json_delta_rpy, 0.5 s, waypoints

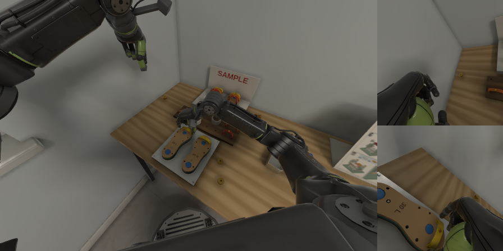R 488 -81 57, 0 0 -100, 70 71 0, 43, tips 15 7 124, 15 87 126, 6 44 73, -10 41 64, -22 39 57. L 571 47 331, 0 0 -100, -100 0 0, 16, tips 17 -25 106, 17 -69 107, 6 -44 74, -10 -40 66, -21 -39 59. Base. Head -11 49. Camera 100 -16 533, 64 -13 -75, -20 -98 0

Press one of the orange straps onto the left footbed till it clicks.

{"right": {"position": {"x": 54.5, "y": -5.9, "z": 34.1}, "rotation": {"roll": -0.4, "pitch": 0.0, "yaw": -0.1}, "grip": 0.53, "thumb": {"thumb_x": 0.1, "thumb_y": -5.1, "thumb_z": 0.0}, "index": {"index_x": 0.0, "index_y": 5.0, "index_z": 0.0}, "middle": {"middle_x": 0.0, "middle_y": 0.0, "middle_z": 0.5}, "ring": {"ring_x": 0.0, "ring_y": -0.9, "ring_z": 1.8}, "little": {"little_x": 0.5, "little_y": -0.5, "little_z": 2.0}}, "left": {"position": {"x": -0.1, "y": -0.1, "z": 0.0}, "thumb": {"thumb_x": -0.7, "thumb_y": 0.3, "thumb_z": 0.0}, "index": {"index_x": -0.4, "index_y": 0.1, "index_z": -0.1}, "middle": {"middle_x": 0.3, "middle_y": 0.0, "middle_z": 0.4}, "ring": {"ring_x": 0.0, "ring_y": 0.0, "ring_z": 0.2}, "little": {"little_x": 0.2, "little_y": 0.0, "little_z": 0.0}}, "base": {"forward": 0.0, "left": 0.1, "turn_left": 0.0}}
